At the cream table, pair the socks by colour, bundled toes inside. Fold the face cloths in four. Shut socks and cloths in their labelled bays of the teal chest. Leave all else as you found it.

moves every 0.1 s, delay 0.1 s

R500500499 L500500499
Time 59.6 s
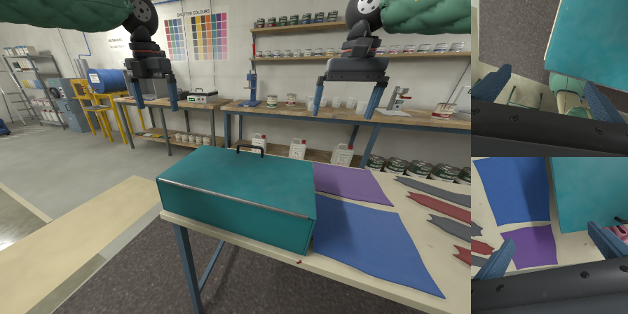C527 R567523356500600500405500530110e657487271 L441522374500600500595500470110e346473292 E517527

E491501
E467505
R501501498 E434510
L501500498 E401516
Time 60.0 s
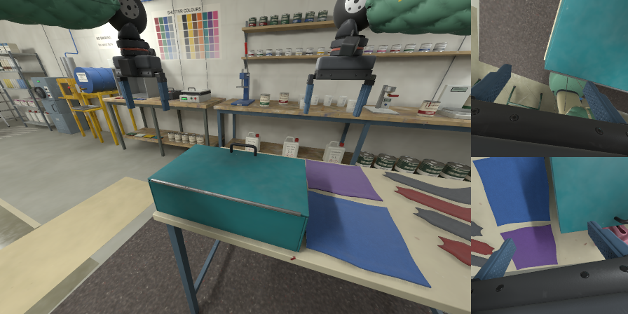C527 R557522360500600500403500523110e653487282 L430521370500600500597500477110e341472281 E513528

E377519
E366521
E370520
E391517
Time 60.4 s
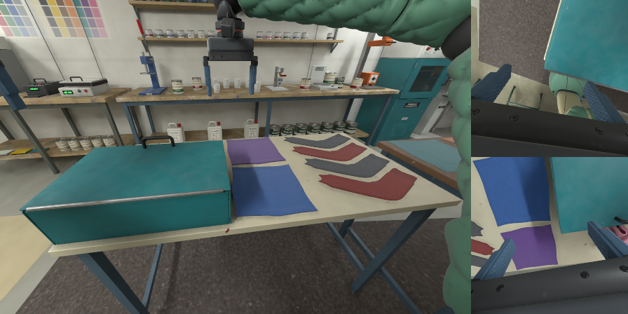C532 R485520373500600500404500473110e607485351 L369519319500600500596500527110e334470199 E484532

E424512
hold
hold
hold
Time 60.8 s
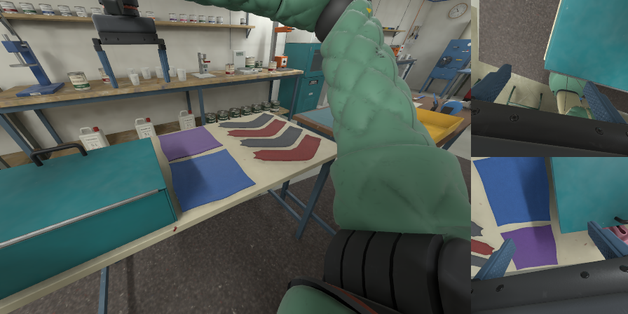C535 R439519361500600500417500444110e562484379 L346518274500600500583500556110e351469148 E466535

hold
hold
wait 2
E491503
E467512
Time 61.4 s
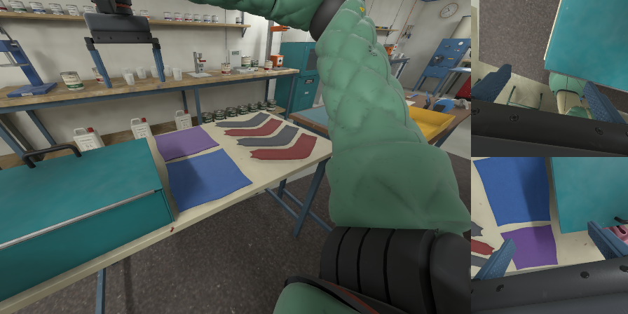C535 R437519361500600500418500443110e560484380 L346518272500600500582500557110e352469147 E465535

E436523
E412533
E407534
E426528
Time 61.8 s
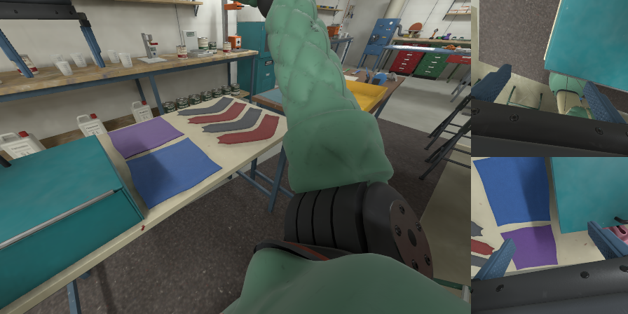C540 R404517341500600500436500423110e518482392 L339516232500600500564500577110e378467113 E450541

hold
hold
hold
hold
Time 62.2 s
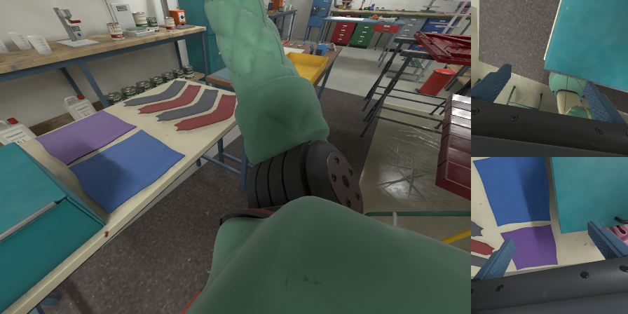C545 R384515321500600500452500412110e485480394 L342514202500600500548500588110e404466092 E438545

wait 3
R501499500
R501496500e499496500 L501496500e498495502
R502491500e499491500 L501491500e498489502
R502486500e499486500 L502485500e498483502
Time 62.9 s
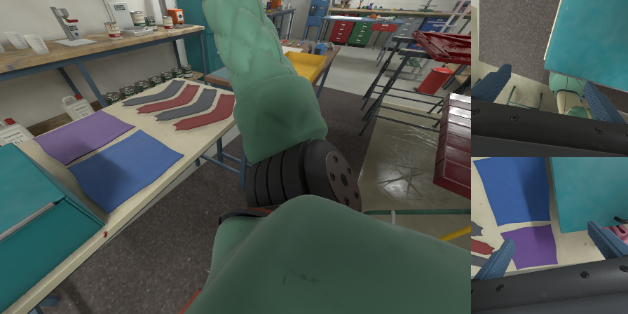C545 R383515321500600500453500412110e484480394 L342514201500600500547500588110e404465092 E438545

R502481501e498482500 L502481500e499479502
R501477500e498479500 L502476501e499477503
R501475500e498478499 L501474501e499476503
R501475500e498478499 L501474500e499476503
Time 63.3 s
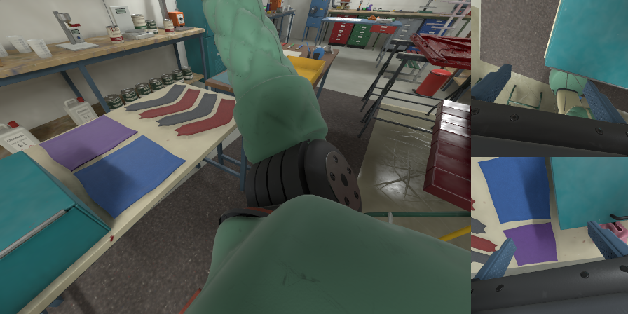C545 R383515321500600500453500412110e484480394 L342514201500600500547500588110e405465092 E438545

R502478500e499479500 L501478500e499477502
R502480500e499480500 L502480500e498478502
R501479500e499479500 L501479500e498478502
R501479500e498479500 L501479500e498478502
